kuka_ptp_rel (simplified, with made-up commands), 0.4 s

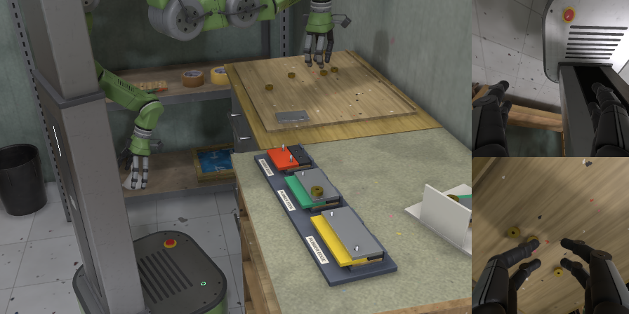R joints -5 13 61 28 133 130 -71, 593 -154 937, -1 0 -100, -87 -49 1, 33, tips 18 -25 147, 18 24 147, -18 24 147, -18 -24 146. L joints -6 -23 -6 77 157 86 -111, 59 189 552, -42 0 -91, 0 -100 0, 126, tips 18 74 147, 18 -74 147, -18 -74 147, -18 74 147. Torso joints 744. Base. Camera -379 -1274 1465, 44 74 -50, 84 -53 -5

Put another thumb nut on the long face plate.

R: PTP_REL {A1 -2.61, A2 7.18, A3 -6.29, A4 -3.07, A5 1.56, A6 -3.21, A7 -0.33}
R: GRIP(33.2)
